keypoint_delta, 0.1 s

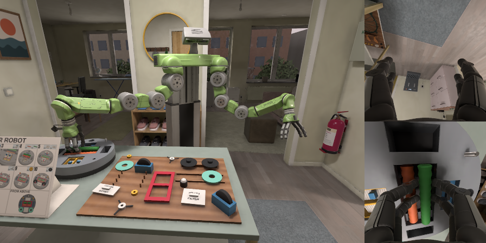R -570 426 864, -2 99 17, -12 -17 98, 25, tips 18 -20 147, 18 21 147, -18 20 147, -18 -21 146. L 732 472 1090, 9 90 -43, 98 0 20, 126, tips 18 74 147, 18 -74 147, -18 -74 147, -18 74 147. Base. Camera 506, 0 31 95, 100 1 0

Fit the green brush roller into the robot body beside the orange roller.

R500500500501500496499499504t500499500i500500500m500502500r500499500 L500500500 B500500500
